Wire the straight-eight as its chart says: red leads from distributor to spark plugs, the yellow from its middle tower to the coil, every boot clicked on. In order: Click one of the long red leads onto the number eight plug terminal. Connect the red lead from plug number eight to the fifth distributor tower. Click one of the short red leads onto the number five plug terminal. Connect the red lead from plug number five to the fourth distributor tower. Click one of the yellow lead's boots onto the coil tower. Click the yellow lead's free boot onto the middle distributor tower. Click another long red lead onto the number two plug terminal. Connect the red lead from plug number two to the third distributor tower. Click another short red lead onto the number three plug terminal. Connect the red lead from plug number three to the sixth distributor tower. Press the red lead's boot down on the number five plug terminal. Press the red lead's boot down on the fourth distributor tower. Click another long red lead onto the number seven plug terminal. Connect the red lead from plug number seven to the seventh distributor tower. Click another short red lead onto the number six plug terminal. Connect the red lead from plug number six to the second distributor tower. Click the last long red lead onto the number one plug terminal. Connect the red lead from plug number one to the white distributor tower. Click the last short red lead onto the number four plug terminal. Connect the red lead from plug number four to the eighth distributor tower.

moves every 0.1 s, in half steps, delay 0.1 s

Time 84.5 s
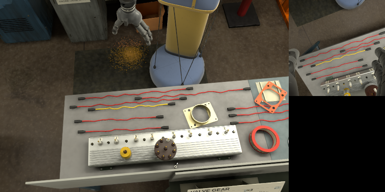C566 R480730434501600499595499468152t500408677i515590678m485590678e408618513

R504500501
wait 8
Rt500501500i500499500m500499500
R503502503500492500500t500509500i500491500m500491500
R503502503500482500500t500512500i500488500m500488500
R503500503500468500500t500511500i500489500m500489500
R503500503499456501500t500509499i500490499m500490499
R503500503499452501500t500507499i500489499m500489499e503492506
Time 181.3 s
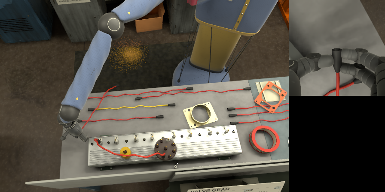C566 R396828337495600493418500557009t500484657i515515659m485516659e460707434

hold
hold
hold
hold
R502500513
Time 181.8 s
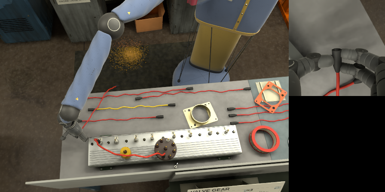C566 R396828337495600493418500557009t500484657i515515659m485516659e460707434

R503488517
R506470522499504501500
R511446529496506502500t500520488i500481488
R512424539496508502500
R514408543499508501500
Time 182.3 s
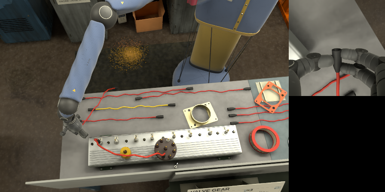C566 R397819341493599491420500560009t500484657i515515659m485516659e452699443

R517404546499508501500
R518404545499510501500
R515404545499510501500
R515404545499510501500
R515404545500510500500
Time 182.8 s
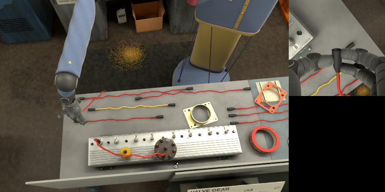C566 R402792352489599489425499566009t500484657i515515659m485516659e441681465

R515402545499508499500
R517402543497508500500
R515400545499510501500
R515400545499510501500
R515402545499510501500
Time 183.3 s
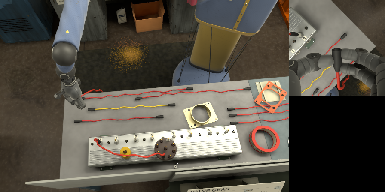C566 R407765363486598487431500573009t500484657i515515659m485516659e436670483

R515402545500510500500
R517402543500510500500
R517402543499510501500e512452511
R517404543499510501500e519434512
R518406545499510501500e524426512
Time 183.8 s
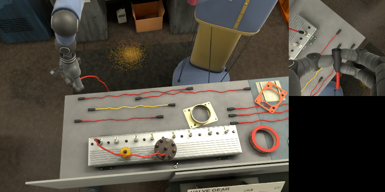C566 R411741374483597485438501578009t500484657i515515659m485516659e435659497

R527416542497510500500e526428511
R538428539499514499500e527434506
R552446535499518499500e526444502
R569462532497520497500e523452499
R583478529496522496500e518462495
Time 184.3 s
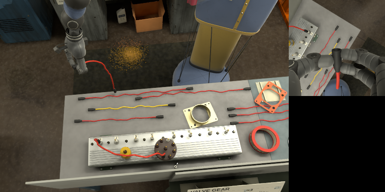C566 R423719385480597484449504586009t500484657i515515659m485516659e440642509

R593490527497524494500e518468487
R600498525497526494500e525458482
R604502524496528493500e525458479
R607502524496528493500e519472474
R604504524496526493500e523468470
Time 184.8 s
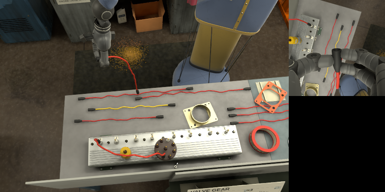C566 R451717391479596484472510596009t500484657i515515659m485516659e444632513

R602504523496526493500e533454471
R604502524496526493500e530458465
R605506523496526493500e523472458
R604510524496524493500e521480454
R600520523498518493500e521484448
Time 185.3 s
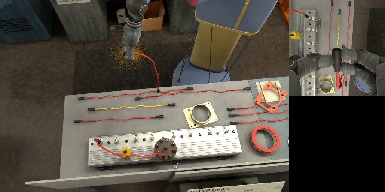C566 R480718397479596484497516599009t500484657i515515659m485516659e451622511

R595530521498514493500e520486441
R592542519500510494500e518490434
R588552517500506494500e518496432
R577560512496504493500
R564560505493506490500
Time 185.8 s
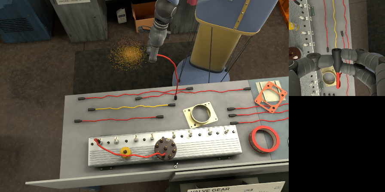C566 R505728401480597484509518598009t500484657i515515659m485516659e456618500

R544562495487512485500
R524562484478516479500e454576479
R502560472472522474500
R486562462468526470500
R480560457465528467500
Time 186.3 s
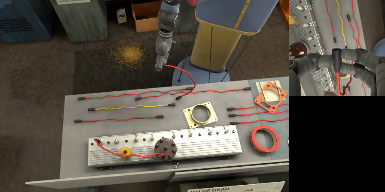C566 R513745396492595469528532591009t500484657i515515659m485516659e447632497

R477560454464528463500
R477560454466526460500e444626560
R476560453466526460500e455624556
R477560448466526460500e463620551
R477562445466524460500e473610540
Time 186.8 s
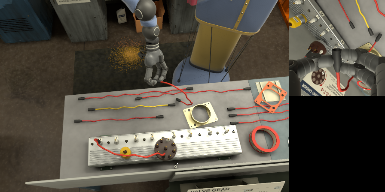C566 R508761382511581442562540567009t500484657i515515659m485516659e431663513

R477560445469522463500
R477558448471520464500
R477558448469518465500
R477558448471516467500
R480558448472514468500t500520489m500481489e496564466
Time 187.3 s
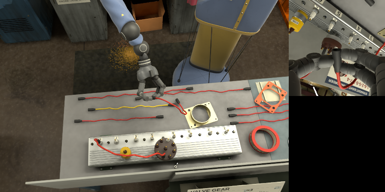C566 R504776366521558421585529544009t500484657i515515659m485516659e426688521

R482558447472514468500e499562449
R482560447472512468500e504568435
R480558448472510468500
R484554444472510468500
R490546441477508470500e517574409
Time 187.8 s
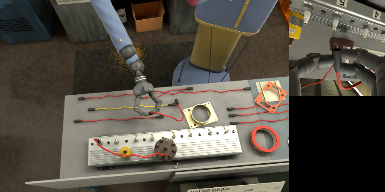C566 R499791350525531408595511529009t500483658i515515659m485516659e426704511

R498538443479506475500e521566407
R506528445482506481500e524564413
R508522445485504483500e526562420
R510516446488504483500e528552421
R510512454488502486500
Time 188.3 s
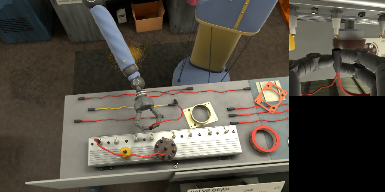C566 R501798333526512404597495525009t500483658i515515659m485516659e431720492

R509510464491502489500
R504506482
hold
hold
hold
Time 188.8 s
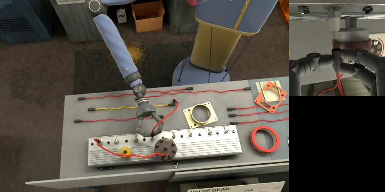C566 R502799327525506403596489524009t500483658i515515659m485516659e434726484

hold
hold
R499502501
R497502500
hold
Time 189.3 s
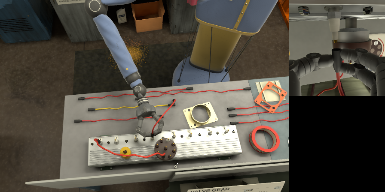C566 R502800326525506403596489524009t500483658i515515659m485516659e434727483

hold
R500500503
hold
R500504503
R500512500
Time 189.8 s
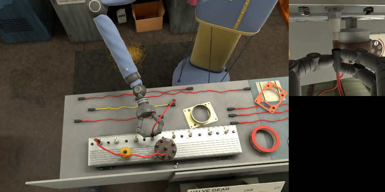C566 R502800326525506403596489524009t500483658i515515659m485516659e434727483

R500518500
R499518501
R499518504
R499518504
R499518504e512516476
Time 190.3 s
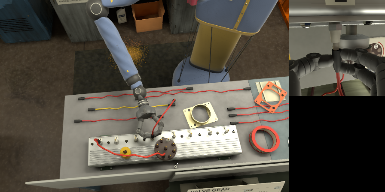C566 R502805326525506403596489524009t500483658i515515659m485516659e435730482

R499522504e512514476
R500526503
R500524503
R499526504t500521486i500482491m500482491
hold
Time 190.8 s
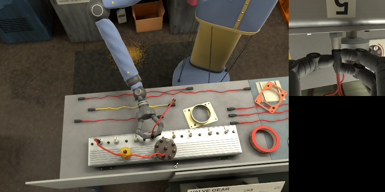C566 R502807326525505403596490524009t500483658i515515659m485516658e436731480

R500516503
hold
hold
hold
R502508504t500512493i500490495m500489495
R502500504t500501500i500499500m500498500
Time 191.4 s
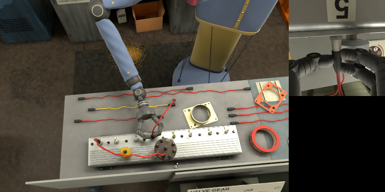C566 R502808326525506403596490524009t500483657i515515659m485516659e436732480

R500498503t500499500i500501500m500501500
R500498503t500498500i500502500m500502500
Rt500497500i500503500m500503500
R500498506t500494500i500507500m500506500
R496496516t500494500i500507500m500506500
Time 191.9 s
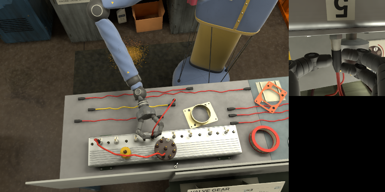C566 R502808326525506403596489524016t500480658i515518660m485519659e436731481

R491494530i500505500
R487492543m500501501e493494516
R486490553t500500501m500500501e489490526
R482482568e484484543
R477478583501500501500e481482564
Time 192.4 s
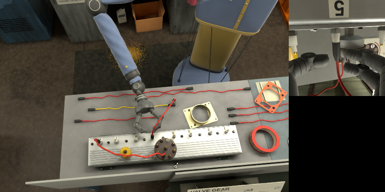C566 R500806336525506403596489524027t500474658i515524660m485524660e433729488

R478474587510500504500e478480590
R481476584520500508500e479466598
R486478573530498512500e483456594
R492480561540498516500e487444578
R493482557546498519500
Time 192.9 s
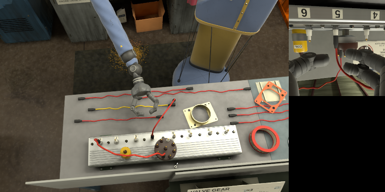C566 R495800358523525406597492522026t500475659i515524660m485524660e427720516

R493482554549498518500
R500486552549498518500
R510494551549498518500
R530504547551500518500
R554516542551500518500
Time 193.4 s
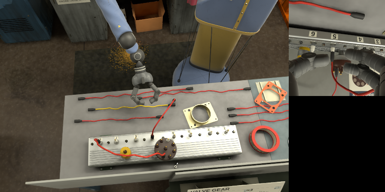C566 R497798373516565426598499521026t500475659i515524660m485524660e425704526

R569524535549498518500
R572528529542498517500e524476330
R570530525539500514500e535488329
R570530525537500513500e546484326
R571528523534500513500e557476326
